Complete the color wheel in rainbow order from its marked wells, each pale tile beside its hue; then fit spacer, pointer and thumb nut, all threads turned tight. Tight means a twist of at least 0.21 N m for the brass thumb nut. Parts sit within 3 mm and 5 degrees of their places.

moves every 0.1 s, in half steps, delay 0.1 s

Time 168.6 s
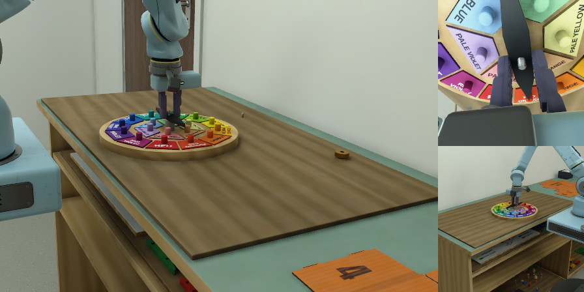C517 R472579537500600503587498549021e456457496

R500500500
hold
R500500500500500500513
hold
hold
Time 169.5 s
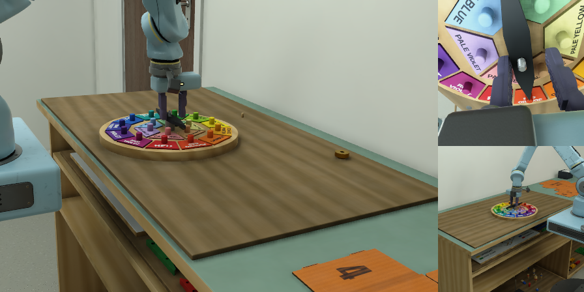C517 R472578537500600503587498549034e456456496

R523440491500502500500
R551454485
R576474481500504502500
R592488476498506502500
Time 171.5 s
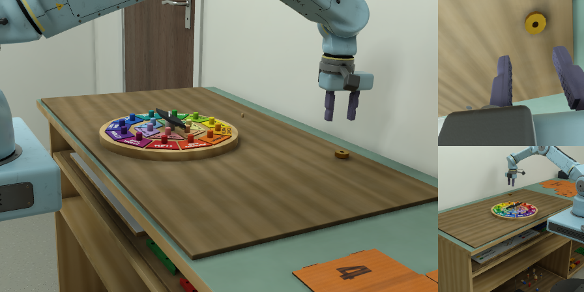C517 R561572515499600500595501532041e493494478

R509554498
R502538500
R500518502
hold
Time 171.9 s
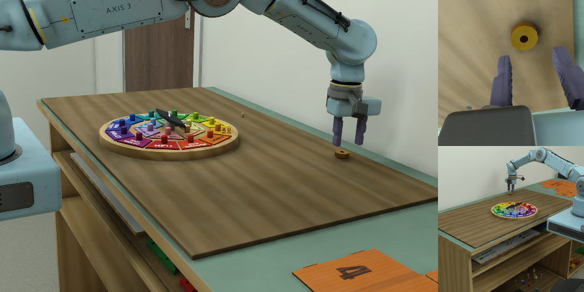C517 R564584514499600500595501532041e496504480

hold
hold
R498512508
R494524515500500500496
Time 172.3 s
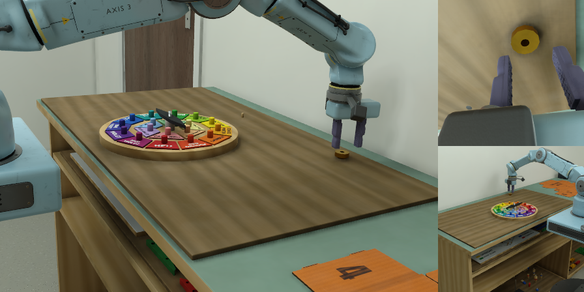C517 R564585514499600500595501532041e496504480

R497528514
R503520505500500498461
hold
hold
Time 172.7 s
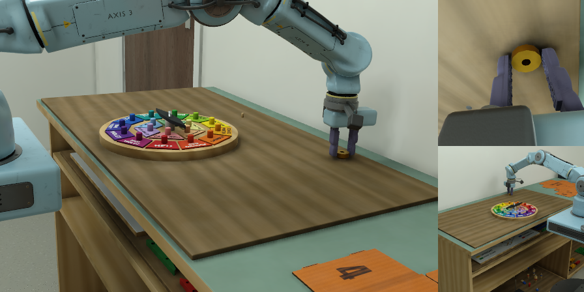C517 R564589516500600500595500532029e496507481

R500502500
R500498500
R500480500
R498456500
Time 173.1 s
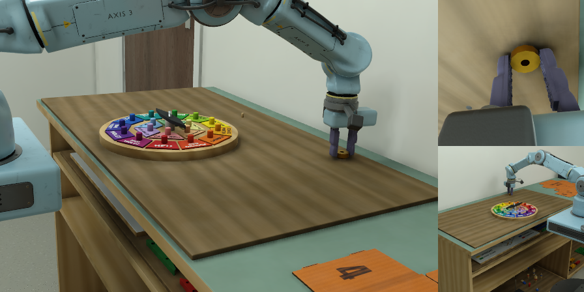C517 R564588516500600500595500532028e496506481

R494434499500496500500
R487422501500490502500
R467418509500474502500
R443426516500456500500
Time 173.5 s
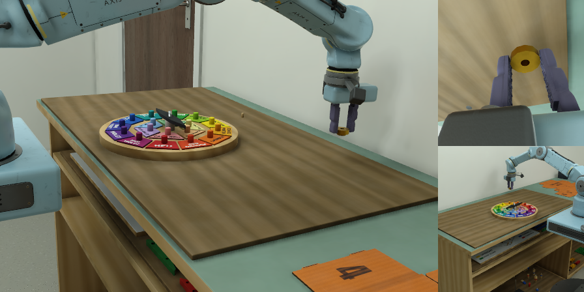C517 R560572517499600500591501541028e492494480

R424452519500442500500e467414474
R411480523500434500500
R406496524500430502500
R408498524500430502500
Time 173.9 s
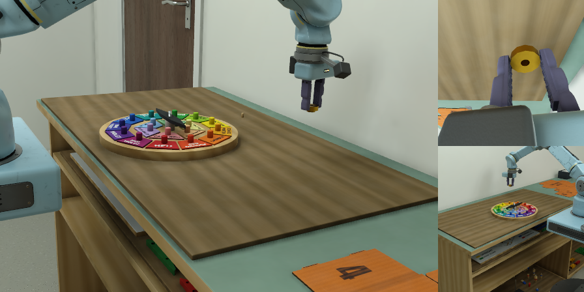C517 R542566521500600500562500578028e485477475

R408500524500428500500
R409500522500430500500
R409500522500430502500
R409502522500430502500
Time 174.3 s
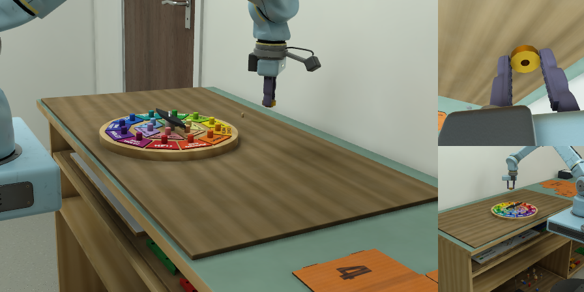C517 R525565525500600500520500598028e481470473

R406500524500430502500
R408500524500430500500
R410500525500430500500
R408500524500430502500
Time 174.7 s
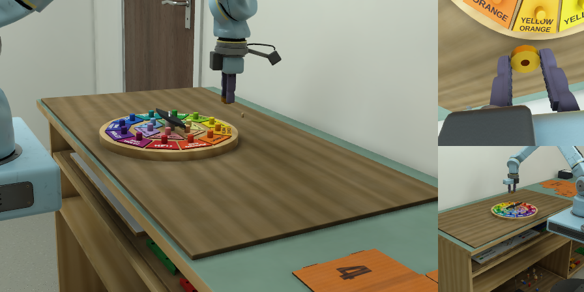C517 R502566531500600500461500592028e474462473

R409500522500432502500
R411502523500434502500
R419506520500438500500
R434514518500450500500
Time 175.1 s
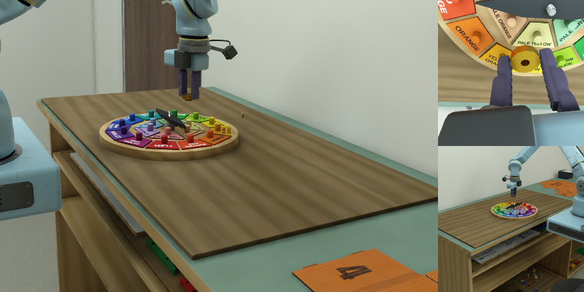C517 R483566535500600500421500562028e471459476

R458522511502468502500
R480526506500486502500
R496516501500496500500
R500504500
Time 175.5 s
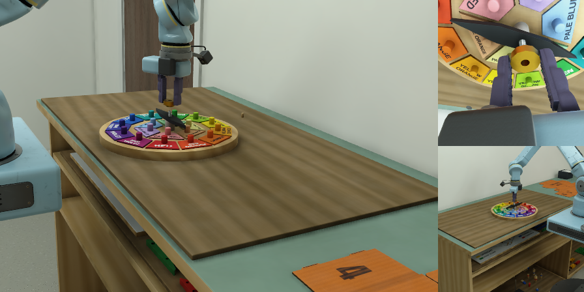C517 R477571537500600500413500549028e471461479

hold
R500500500
hold
R500504500
R502506498502500498500
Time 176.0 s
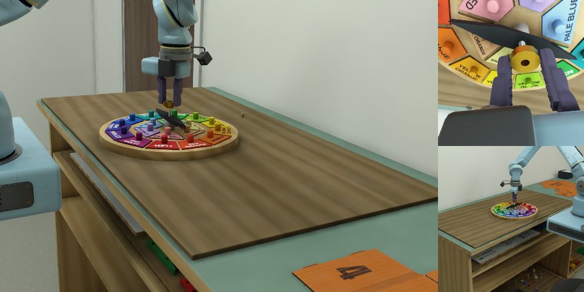C517 R477571537500600500413500549028e471461479

R502508498
R500508498
R500514500
R500518500
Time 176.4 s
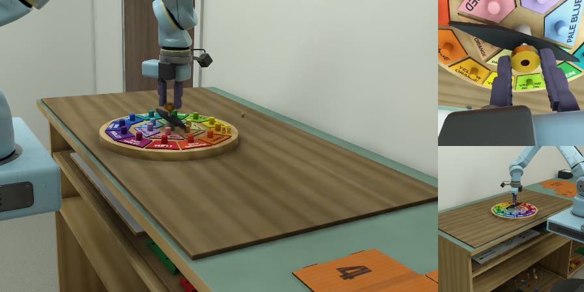C517 R477572537501600501413500549028e472462479

R500514500
hold
hold
R498502498500524500500
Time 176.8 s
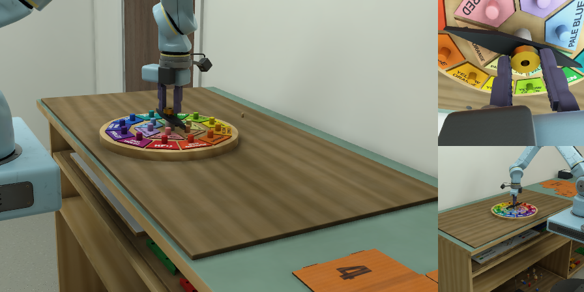C517 R477574537500600501413500549028e472463480

R497502495500552500500
R494500492500580500500e468478523
R491500494500600500500e458474529
R489500495502610500500e460478530
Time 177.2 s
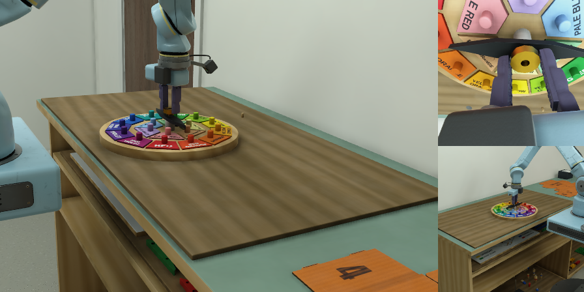C517 R476575535501600501443500582028e467459485

R486500497502612500500e463480528
R487500501502616502500e462482530
R487500503502618502500e462486532
R488500508502620500500e462488532
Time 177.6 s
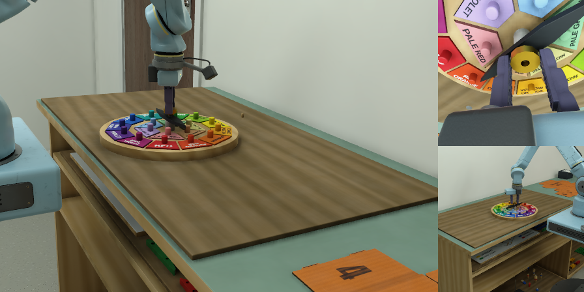C517 R474575535500600500513500599028e461456489

R490500510502618500500
R491500512502620500500
R495500513502620500500
R497500514502620500500
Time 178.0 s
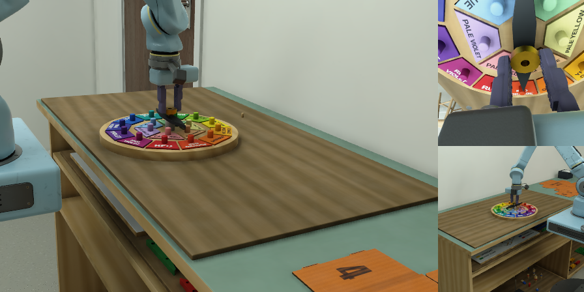C517 R471575537500600500591500541028e451454498

R501500515502618498500
R503500513500618500500
R507500514500620500500
R510500510502620500500
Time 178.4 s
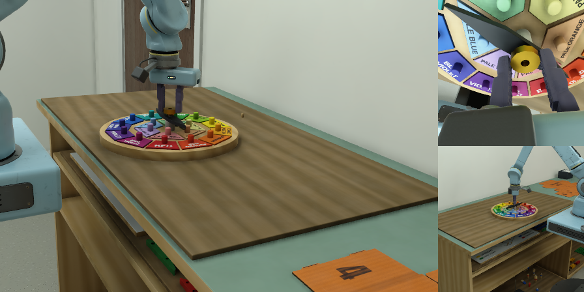C517 R471575540500600501589500455028e444454506

R512498509502620500500
R513498505502618500500
R514500503502618502500
R515500499502620502500
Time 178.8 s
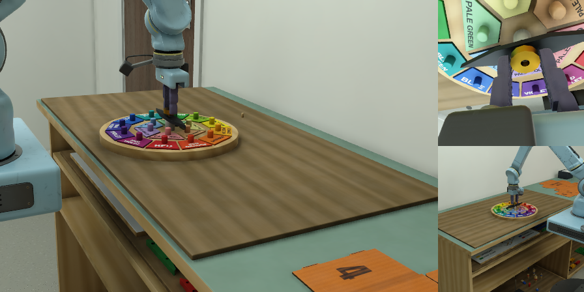C517 R474575542501600501520501402028e437456513

R515500497502618502500
R514500493502618500500
R510500490502618500500
R509500488502620500500
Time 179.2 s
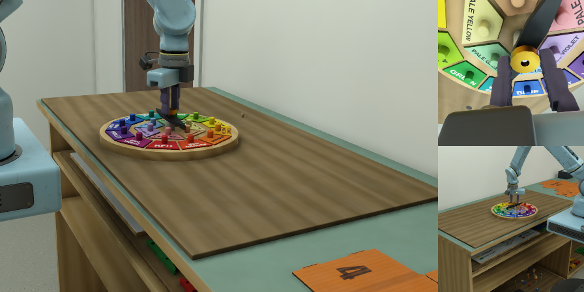C517 R477575541500600500436501423028e431459519

R507500487502618500500
R503500486502618500500
R499500485502618500500
R497500487502600500500
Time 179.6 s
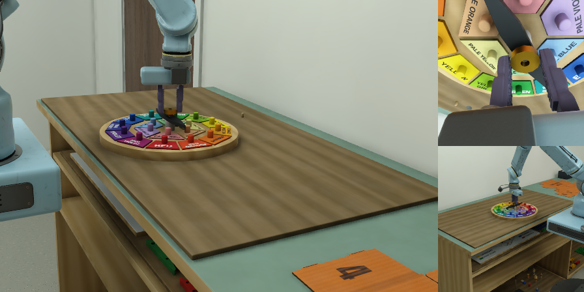C517 R478575538500600501400500502028e424463526

R496500491500576500500
R497500495500546500500
R498500498500518500500
hold
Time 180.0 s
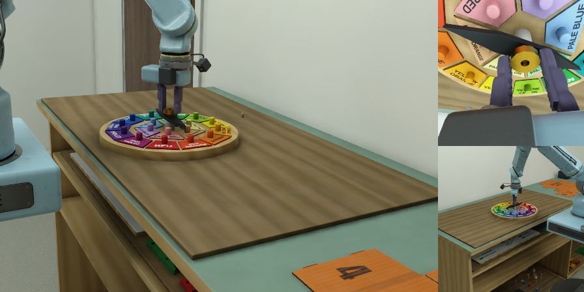C517 R477575537501600501413500549028e420465529

hold
R500500500500500502510
hold
hold
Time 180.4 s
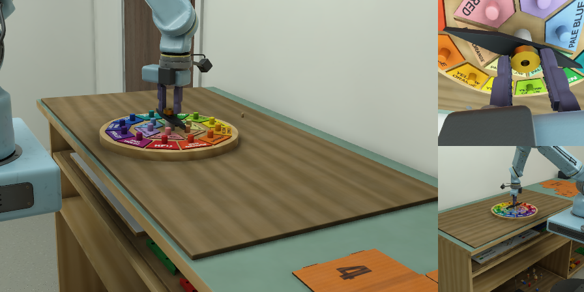C517 R477575537500600501413500549033e420466529

hold
R502500500500492500500
R505500503500470500500
R509500506500442500500
